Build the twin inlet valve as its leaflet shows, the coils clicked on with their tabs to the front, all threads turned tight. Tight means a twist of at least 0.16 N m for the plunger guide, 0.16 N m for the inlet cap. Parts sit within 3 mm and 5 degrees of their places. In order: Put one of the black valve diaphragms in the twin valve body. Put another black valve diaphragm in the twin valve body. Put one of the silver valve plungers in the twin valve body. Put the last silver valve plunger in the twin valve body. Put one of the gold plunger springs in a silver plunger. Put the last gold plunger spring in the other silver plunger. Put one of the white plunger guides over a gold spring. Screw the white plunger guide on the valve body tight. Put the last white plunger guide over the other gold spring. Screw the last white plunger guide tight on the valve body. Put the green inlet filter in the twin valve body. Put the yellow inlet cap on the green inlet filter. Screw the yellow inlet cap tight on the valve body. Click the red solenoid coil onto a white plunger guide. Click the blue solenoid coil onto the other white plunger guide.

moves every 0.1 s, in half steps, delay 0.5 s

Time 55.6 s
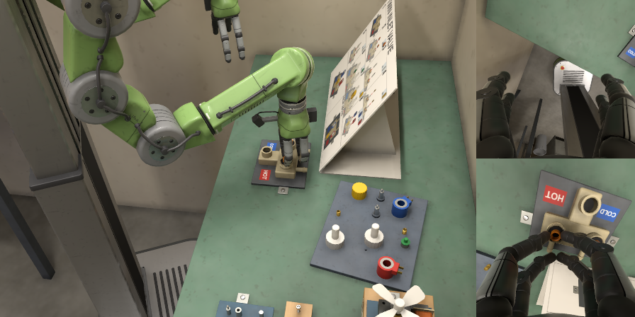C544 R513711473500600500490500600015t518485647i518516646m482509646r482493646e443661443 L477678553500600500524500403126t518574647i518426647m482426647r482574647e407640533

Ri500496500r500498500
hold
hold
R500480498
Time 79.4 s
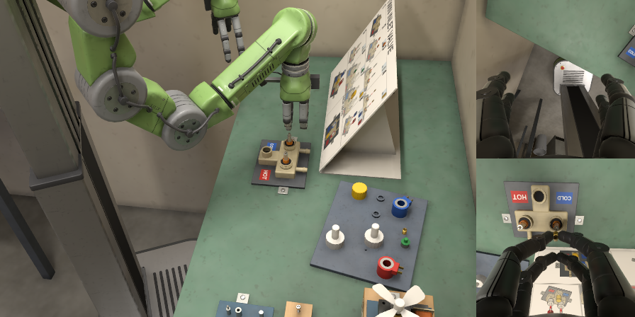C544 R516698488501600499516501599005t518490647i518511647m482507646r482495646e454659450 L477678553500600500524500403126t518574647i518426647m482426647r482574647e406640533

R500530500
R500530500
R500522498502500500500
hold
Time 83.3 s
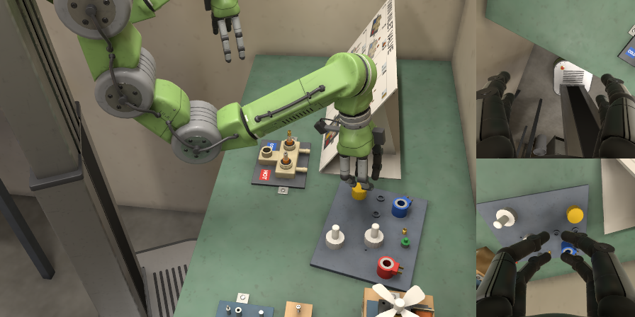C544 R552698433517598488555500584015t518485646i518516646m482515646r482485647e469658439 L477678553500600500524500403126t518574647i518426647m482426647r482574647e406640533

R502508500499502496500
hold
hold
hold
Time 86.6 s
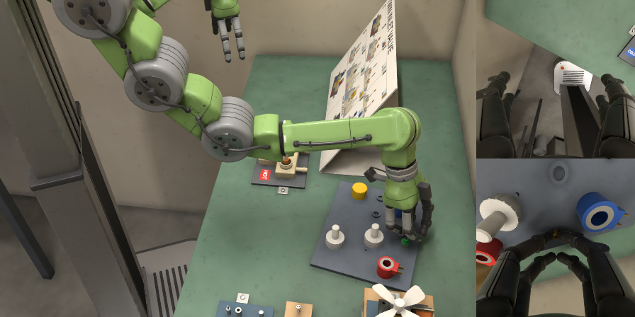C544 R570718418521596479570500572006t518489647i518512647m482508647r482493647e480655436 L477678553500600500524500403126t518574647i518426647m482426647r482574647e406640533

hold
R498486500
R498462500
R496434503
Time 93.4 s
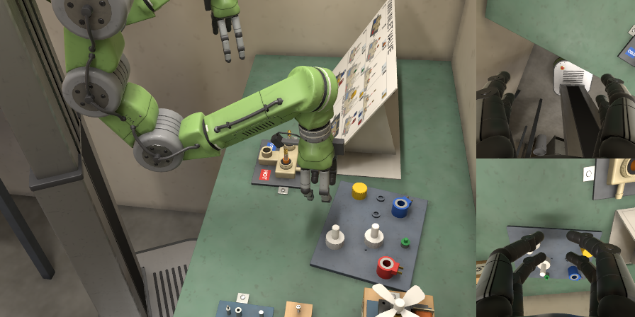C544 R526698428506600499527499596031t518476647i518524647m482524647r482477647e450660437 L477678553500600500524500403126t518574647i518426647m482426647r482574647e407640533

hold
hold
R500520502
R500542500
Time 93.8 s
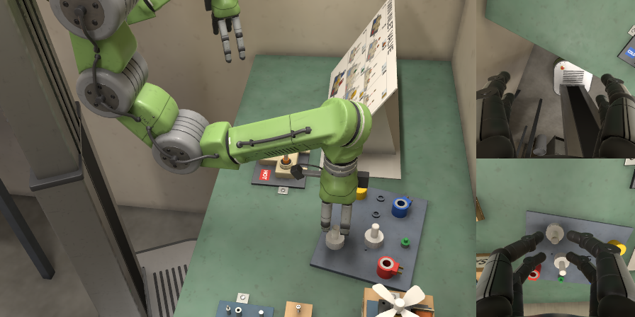C544 R530704417500600501522499598032t518476647i518524647m482524647r482476647e457659434 L477678553500600500524500403126t518574647i518426647m482426647r482574647e406640533

R498552500
R498550500
R498538500500498498500
R496526501
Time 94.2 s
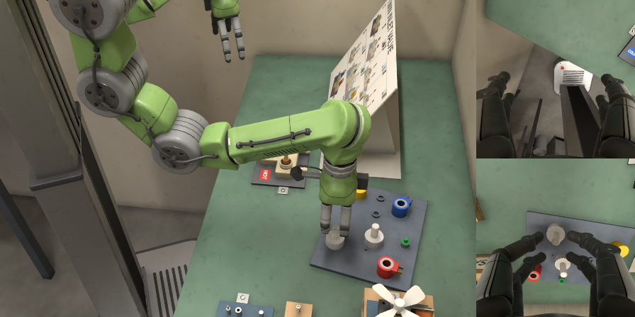C544 R530706417500600500522500598032t518476647i518524647m482524647r482476647e457660434 L477678553500600500524500403126t518574647i518426647m482426647r482574647e407640533

R496512501
hold
hold
Rt500503500i500496500m500497500r500504500
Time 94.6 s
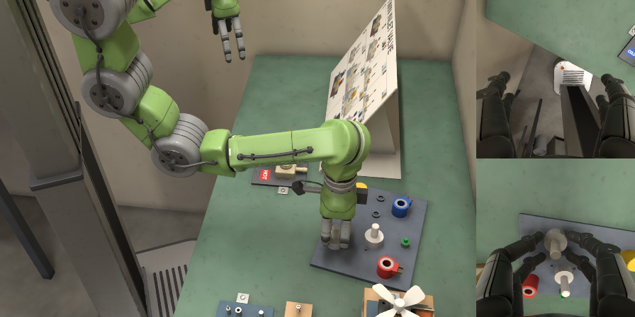C544 R530716417500600500522500598032t518476647i518524647m482524647r482476647e456662434 L477678553500600500524500403126t518574647i518426647m482426647r482574647e407640533

Rt500506500i500494500m500495500r500506500
Rm500495500r500506500
Rt500506500i500494500m500495500r500506500
R498500500t500506500i500494500m500495500r500506500
Rt500506500i500499500m500495500r500507500
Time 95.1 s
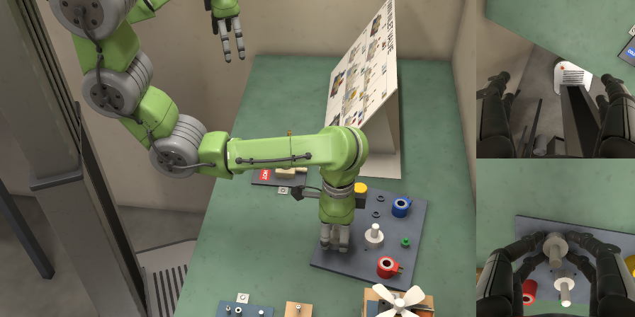C544 R530718417500600500521500598031t518477647i518523647m482524647r482477647e455663435 L477678553500600500524500403126t518574647i518426647m482426647r482574647e407640533

Rt500504498i500494497m500495498r500506497
Rt500509495i500484493m500485494r500515493
Rt500514493i500475489m500477489r500522489
R498498500t500511495i500481492m500482492r500517492
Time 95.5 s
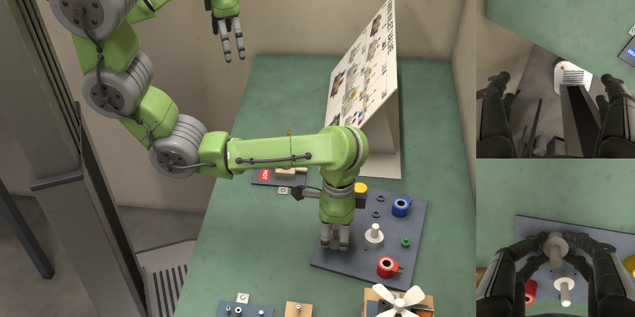C544 R530718417500600500521500598019t518483647i518518647m482519647r482483647e455663435 L477678553500600500524500403126t518574647i518426647m482426647r482574647e406640533

Ri500482493m500483493
Ri500483493m500484494
Rr500517493
hold
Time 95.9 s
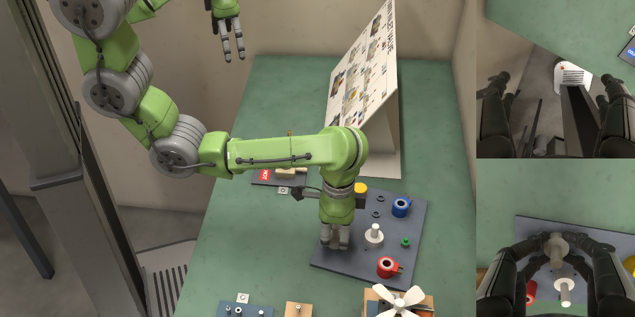C544 R530718417500600500521500598014t519486646i518516646m482516646r482486646e455663435 L477678553500600500524500403126t518574647i518426647m482426647r482574647e407640534

hold
R498476500
R498450500
R498422502500496500500t499512495i500482492m500483493r500518492
R495410509500486500500t499513494i500479491m500480492r500520491
R491422532500454500500t499515493i500477489m500478490r500522489
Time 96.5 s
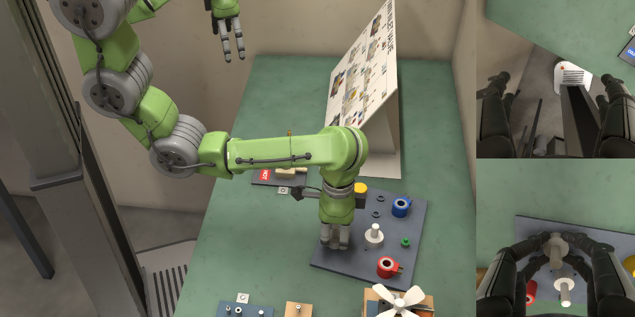C544 R530718417500600500521500598014t519486646i518516646m482516646r482486646e455663435 L477678553500600500524500403126t518574647i518426647m482426647r482574647e407640533

R486448553500420502500t499516493i500476489m500477490r500524489
R483474563500402502500
R484490565500398502500r500523489
R481498564500396500500
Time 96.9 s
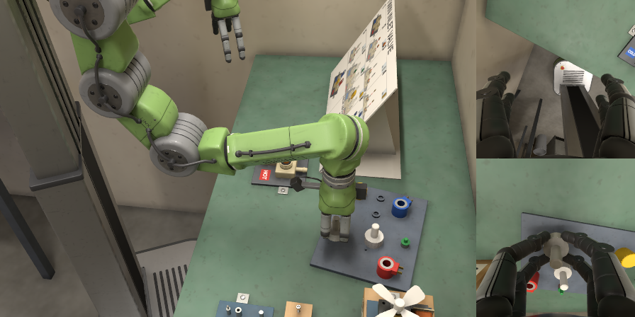C544 R530706417501600500519500598014t519486646i518515646m482516646r482486646e456660435 L477678553500600500524500403126t518574647i518426647m482426647r482574647e406640533

R481500564500396500500
R481500564500398500500
R483498563500398500500
R483498563502398500500
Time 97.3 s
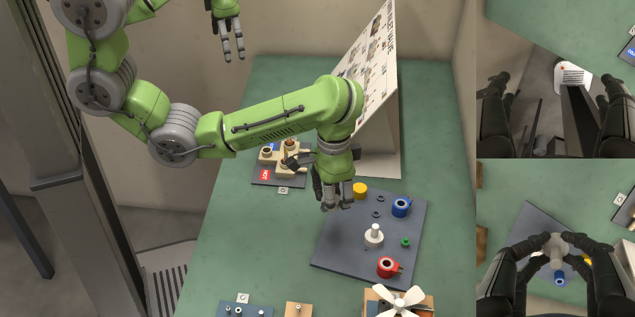C544 R528697426501600500471500596013t519486646i518515646m482516646r482486646e454657437 L477678553500600500524500403126t518574647i518426647m482426647r482574647e407640533

R482498566502398500500
R482500566500398500500
R481500564500398500500
R483498563502398502500
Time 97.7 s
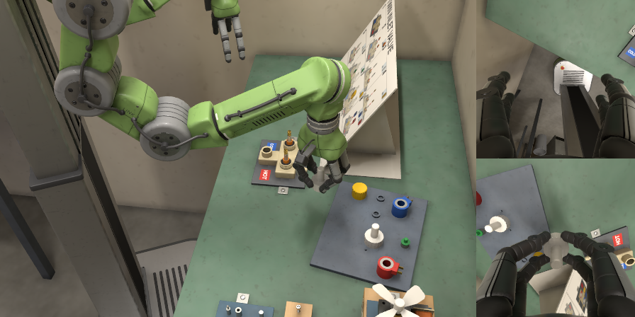C544 R524697442500600499409501540013t519486646i518515646m482516646r482486646e449654440 L477678553500600500524500403126t518574647i518426647m482426647r482574647e407640534

R481498564502398502500
R483498563502398500500
R483500563502398500500
R481500564502398500500
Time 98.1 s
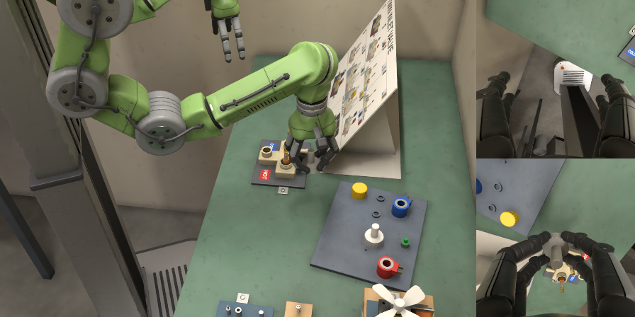C544 R521697454500600499403500475013t519486646i518515646m482516646r482486646e447652441 L477678553500600500524500403126t518574647i518426647m482426647r482574647e407640534

R481498562502398500500
R483498561502400500500
R485498559502404500500
R487504547502424500500
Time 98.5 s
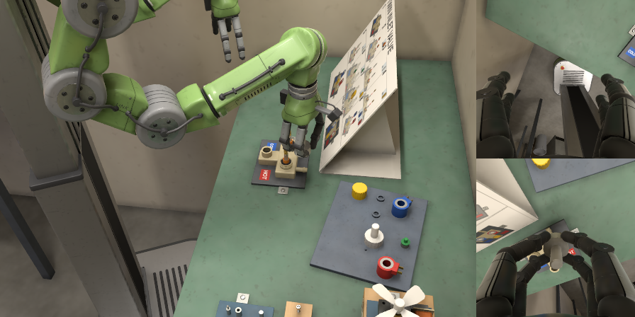C544 R517697470500600500455500411013t519486646i518515646m482516646r482486646e447649443 L477678553500600500524500403126t518574647i518426647m482426647r482574647e407640534

R491510532502448500500
R494506515500474500500
Rt499513494i501479491m501480491r501519491
Rt499510496i501483493m501484494r501516494
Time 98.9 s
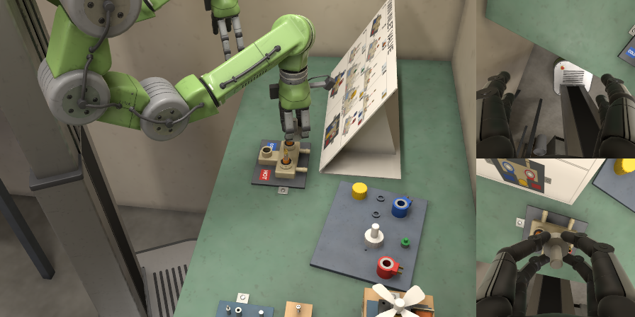C544 R514697482499600500519500402013t519486646i518515646m482516646r482486646e447647445 L477678553500600500524500403126t518574647i518426647m482426647r482574647e407640534

Ri501483493m501484494r501516494
R498500498i501483493m501484493r501516493
Ri501483493m501484493r501517493
R498502498502496500500
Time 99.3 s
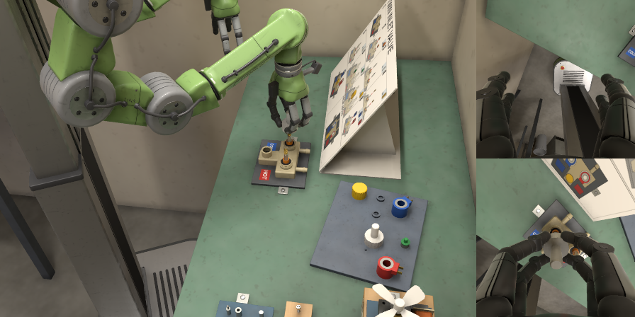C544 R512698489499600499558500418013t519486646i518515646m482516646r482486646e449646448 L477678553500600500524500403126t518574647i518426647m482426647r482574647e407640533

R498506500502488500500
R498512500500480500500
R498516498500474498500
R498520498500476498500
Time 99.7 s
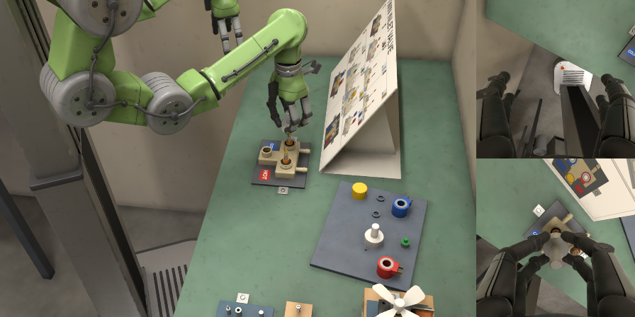C544 R512698489499600500557500418014t519485646i518515646m482516646r482486646e448646447 L477678553500600500524500403126t518574647i518426647m482426647r482574647e407640533

R498524500500486500500
R498524500500494500500
R498520498
R498512498
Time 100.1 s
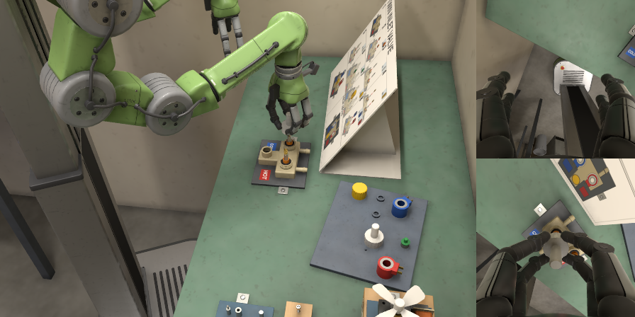C544 R512701489500600500568500426014t519485646i518515646m482516646r482486646e448646447 L477678553500600500524500403126t518574647i518426647m482426647r482574647e407640533

R498506498
hold
hold
hold
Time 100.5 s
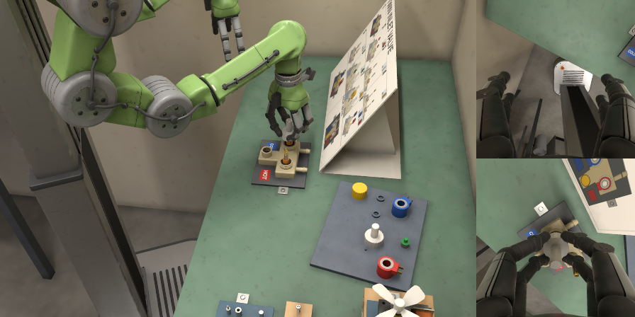C544 R512706489500600500573500431014t519485646i518515646m482516646r482486646e448648447 L477678553500600500524500403126t518574647i518426647m482426647r482574647e407640533

hold
hold
R498498498
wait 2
R498508498
R498516498
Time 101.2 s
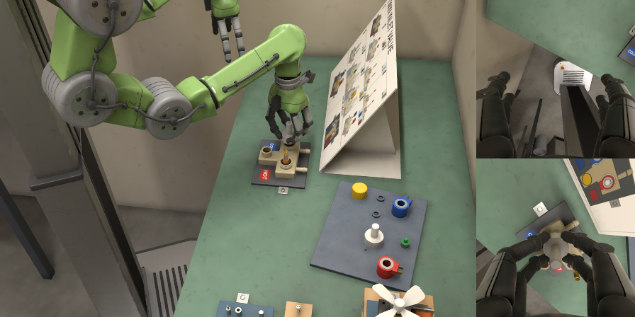C544 R512707489500600500573500431014t519485646i518515646m482516646r482486646e448648447 L477678553500600500524500403126t518574647i518426647m482426647r482574647e407640533

R498520498
R498518498500504500500i501483494m501484494r501517493
R500512498500528500500i501483494m501484494r501517493
R500504498500556500500i501483494m501484494r501517493
R498502498500584500500t499513494i501481492m501482492r501519491
R498502498500608500500t499515494i501479491m501479491r501521490
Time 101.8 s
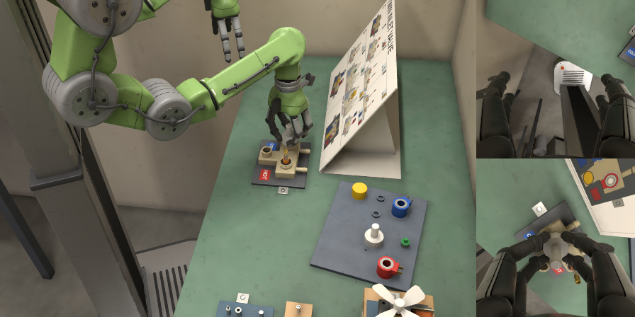C544 R512709489500600500573500431014t519485646i518515646m482516646r482486646e448649447 L477678553500600500524500403126t518574647i518426647m482426647r482574647e407640533

R500502498500618500500t499516493i501476489m501477489r501523489
R500502498500620500500i501476489m501477489r501523489
R498502498500620500500i501477489m501477489r501523489
R498502498500620500500i501477489m501477490r501523489
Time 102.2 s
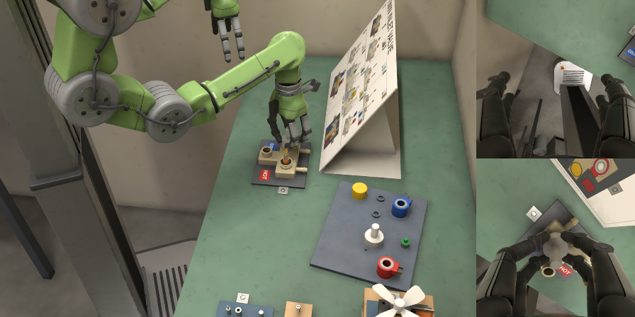C544 R512711489500600500551500414014t519485646i518515646m482516646r482486646e448650447 L477678553500600500524500403126t518574647i518426647m482426647r482574647e407640533

R500502498500620500500
R500502498500620500500
R498502498500620500500
R498502498500620502500
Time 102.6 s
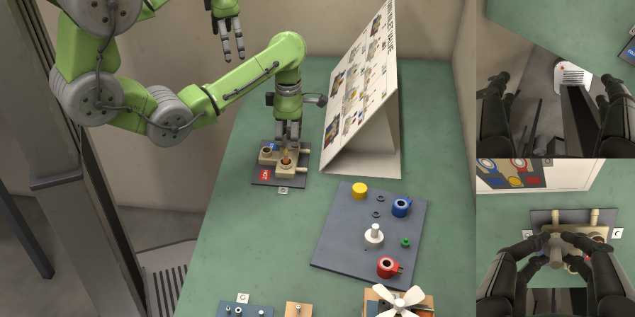C544 R512711489500600501469501405013t519486646i518515646m482515646r482486646e448653447 L477678553500600500524500403126t518574647i518426647m482426647r482574647e407640533

R500502498500620502500i501477489m501478490r501523489
R498502498500620500500
R498500498500620500500i501477489m501477490r501523489
R498500498500620500500i501477489m501478490r501523489
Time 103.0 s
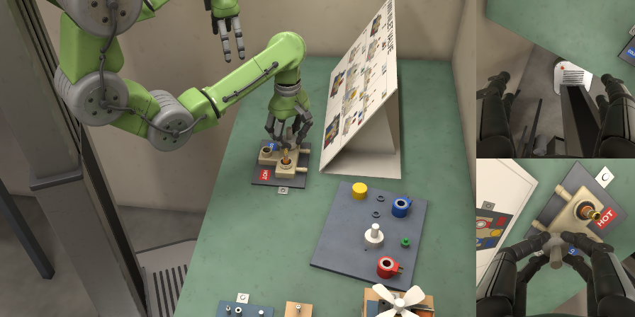C544 R512711489501600500403501474013t519486646i518515646m482515646r482486646e447657447 L477678553500600500524500403126t518574647i518426647m482426647r482574647e407640533

R498502498500620500500i501477489m501478490r501523489
R498502498500618500500i501477489m501477490r501523489
R498500498500618500500i501477489m501478490r501523489
R498500498500620500500i501477489m501478490r501523489
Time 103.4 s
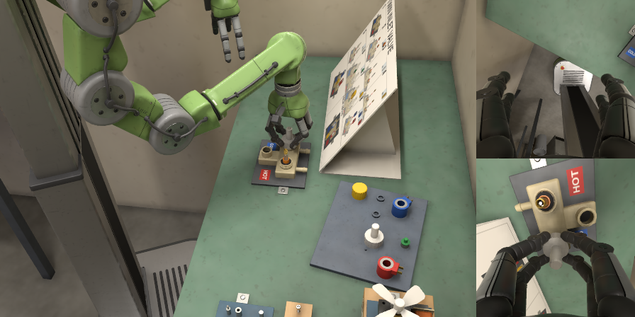C544 R512711489501600500413500549013t519486646i518515646m482515646r482486646e448658447 L477678553500600500524500403126t518574647i518426647m482426647r482574647e407640533

R498500498500620500500i501477489m501477490r501523489
R498500498500620500500i501477489m501478490r501523489
R498500498500620500500i501477489m501477490r501523489
R498500498500618500500i501477489m501478490r501523489
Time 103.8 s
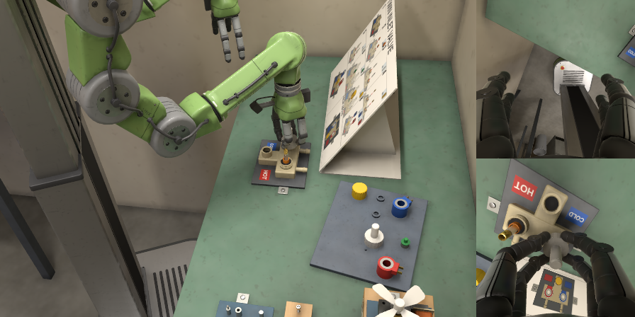C544 R512711489500600500492500600013t519486646i518515646m482515646r482486646e448661447 L477678553500600500524500403126t518574647i518426647m482426647r482574647e407640533

R498500498500604500500i501477489m501477490r501523489
R498500498500586500500i501477489m501478490r501523489
R498500498500550500500i501477489m501478490r501523489
R498500498500518498500i501477489m501478490r501523489
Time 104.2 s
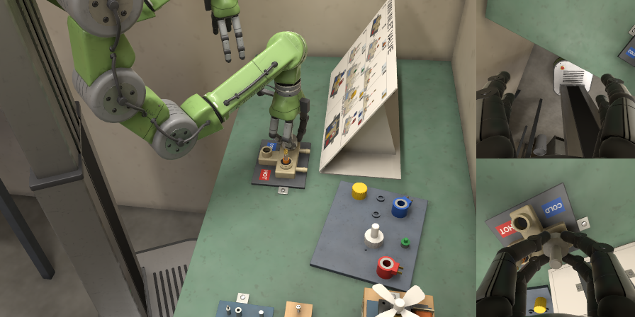C544 R512711489500600499572500569013t519486646i518515646m482515646r482486646e449663448 L477678553500600500524500403126t518574647i518426647m482426647r482574647e407640534

Rt499514494i501480491m501481492r501520491
R498500498500500500500i501479491m501480491r501521491
Rt499512495i501483493m501484493r501517493
Rt500504498i500494498m500494498r500506498
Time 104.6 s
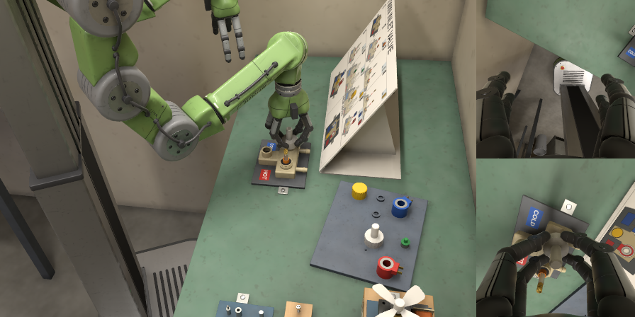C544 R512711489499600500599501515013t519486646i518515646m482515646r482486646e449664448 L477678553500600500524500403126t518574647i518426647m482426647r482574647e407640533

Rt500499500i500501500m500501500r500499500
Rt500499500i500501500m500501500r500499500
R498500498500496500500t500498500i500501500m500501500r500498500
R500500498500474500500t500498500i500502500m500502500r500498500
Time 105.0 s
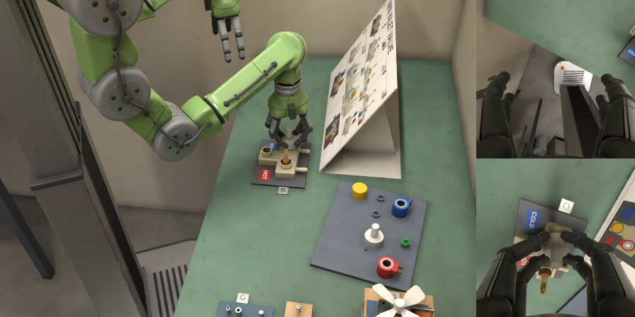C544 R512711489500600500599500514013t519486646i518515646m482515646r482486646e449664448 L477678553500600500524500403126t518574647i518426647m482426647r482574647e406640533

R500500498500448500500t500495500i500504500m500504500r500494500
R498498498500420500500t500495500i500505500m500506500r500494500
R498494500502400500500t499495500m500504500r500496500
R498496500502390500500t500498500i500502500m500501500
R500496498500388500500
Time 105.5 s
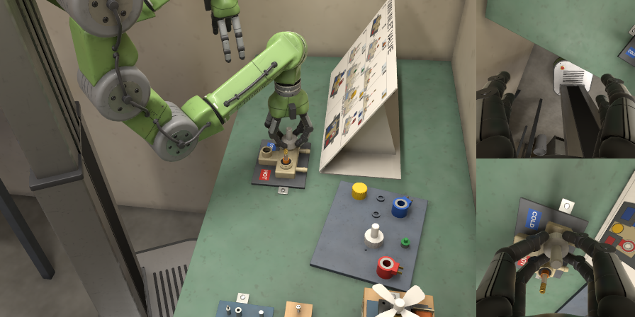C544 R512711489500600500599500517019t519483646i518518647m482518646r482484646e449664448 L477678553500600500524500403126t518574647i518426647m482426647r482574647e407640533

R500496498500388500500i500499500
R498498500500388500500
R498500500500386500500
R498500498500388500500
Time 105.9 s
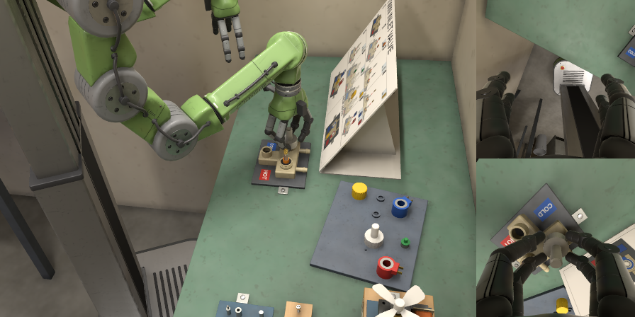C544 R512711489500600500562500578029t518477646i518523647m482523646r482478647e448663447 L477678553500600500524500403126t518574647i518426647m482426647r482574647e406640533

R498498498500388500500
R498498500500388500500
R498500500500388500500
R498498498500388498500
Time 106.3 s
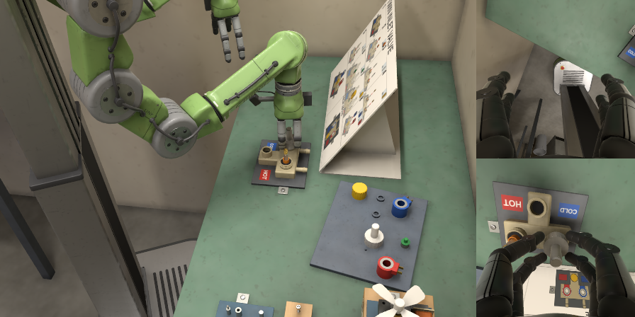C544 R512711489500600500495500600029t519477646i518522647m482522646r482478647e448661447 L477678553500600500524500403126t518574647i518426647m482426647r482574647e407640533

R498498498500388498500
R498500498500388500500
R498500498500388500500
R498498498500388500500
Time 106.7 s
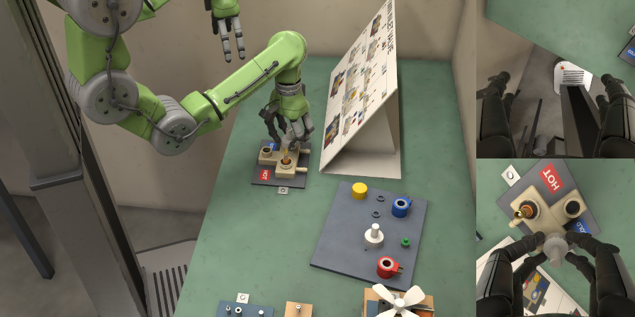C544 R512711489499600500417500555028t519477646i518522647m482522646r482478647e448659447 L477678553500600500524500403126t518574647i518426647m482426647r482574647e407640534

R498498500500388500500
R498498500500388500500
R498498500500388500500
R498500498500390500500
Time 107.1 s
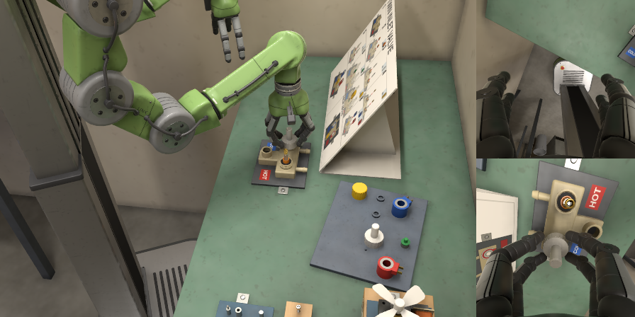C544 R512711489500600499401500486028t519477646i518522647m482522646r482478647e448658447 L477678553500600500524500403126t518574647i518426647m482426647r482574647e407640534

R498500498502402500500
R498498498502420500500
R500498498500452500500
hold
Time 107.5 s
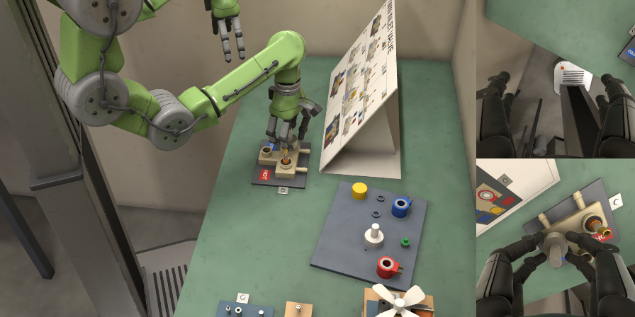C544 R512711489500600500452500412028t519477646i518522647m482522646r482478647e448655447 L477678553500600500524500403126t518574647i518426647m482426647r482574647e407640534

hold
R498498500
Rt500502500i500497500m500498500r500503500
Rt500504500i500495500m500496500r500505500
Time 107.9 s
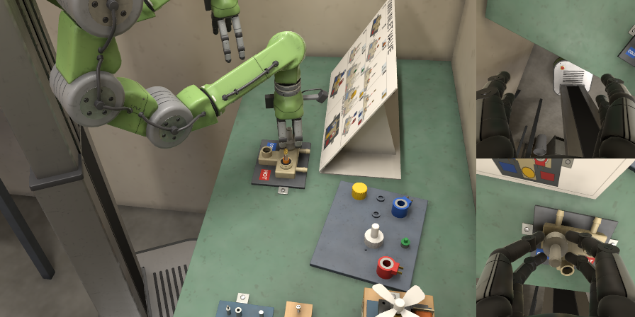C544 R512711489500600500505500400028t519477646i518522647m482522646r482478647e447654447 L477678553500600500524500403126t518574647i518426647m482426647r482574647e407640534

Ri500495500
Rt500504500i500495500m500496500r500505500
Rt500504501i500495500m500496501r500505500
Ri500499500r500500499
R498498500500504500500t500501500i500498499m500499500r500502499
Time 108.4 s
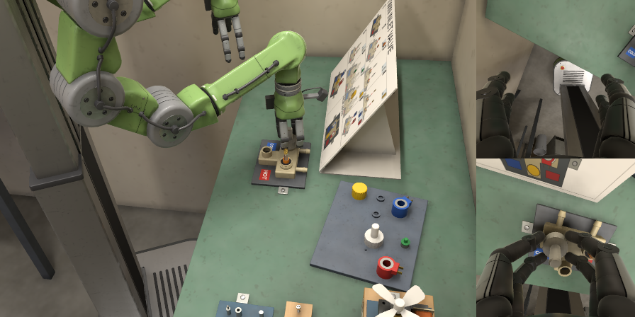C544 R512711489500600500508500400025t519479646i518520647m482520646r482480647e447653447 L477678553500600500524500403126t518574647i518426647m482426647r482574647e407640533

R498500500500526500500t500506497i500488496m500490496r500512496
R498500500500552500500t500513494i500479491m500481491r500521492
R498500498500580500500t500515493i500477490m500479490r500522491
R498498498500600500500e498494498 Le500502500
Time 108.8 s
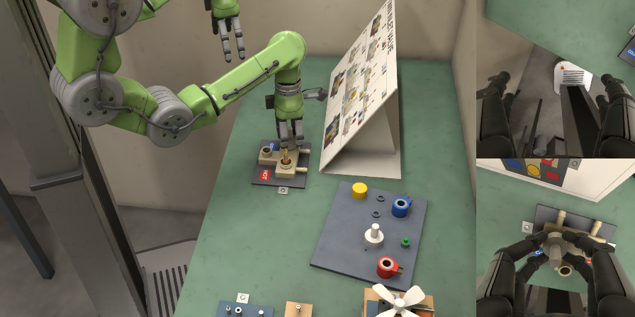C544 R512711489500600500508500400019t519483647i518517647m482517647r482482647e448653447 L477678553500600500524500403126t518574647i518426647m482426647r482574647e407640533

R498498500500610500500t499514494i500478490m500479491r500521491
R498498500500612498500t499515493i500476488m500478489r500523489
R498498498500614498500 L498500498
R500498500500614500500m500478490
